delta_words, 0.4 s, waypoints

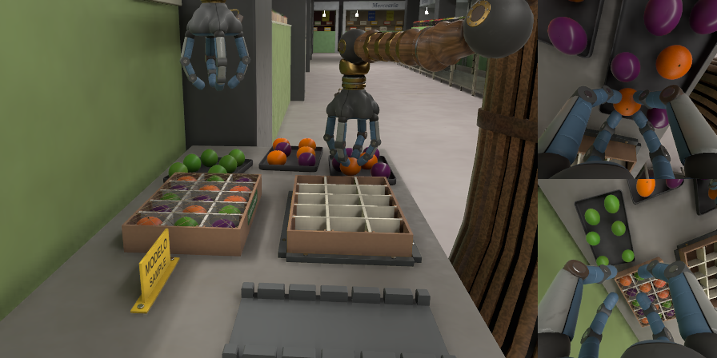R -128 116 1228, 0 100 0, 28 0 -96, 56, tips 0 -38 179, 38 0 179, 0 38 179, -38 0 179. L 212 317 1269, 0 100 0, 55 0 84, 35, tips 0 27 178, 27 0 178, 0 -28 178, -27 0 178. Camera 1195, 0 28 96, 100 0 0

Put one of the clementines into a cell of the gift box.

R right 0 tipaway 0t500500500i500500500m500500500r500500500 L up 40 near 3 tipaway 0 close 14t500493497i489500496m500509496r510502495
